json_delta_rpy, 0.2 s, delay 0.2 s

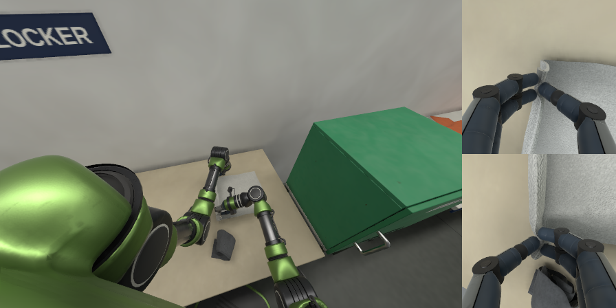R 381 245 883, -15 47 -87, 62 -64 -45, 0, tips 0 -8 143, 12 8 145, -12 8 144. L 554 393 884, -18 45 -88, 63 -64 -45, 0, tips 0 8 143, 12 -9 145, -12 -9 145. Base. Head 28 46. Camera 105 39 1664, 61 33 -72, 47 -88 0

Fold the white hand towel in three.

{"right": {"position": {"x": 9.8, "y": -9.6, "z": -6.4}, "rotation": {"roll": 2.7, "pitch": 2.2, "yaw": 0.1}}, "left": {"position": {"x": 9.7, "y": -10.0, "z": -6.4}, "rotation": {"roll": 2.5, "pitch": 2.2, "yaw": 0.0}}}
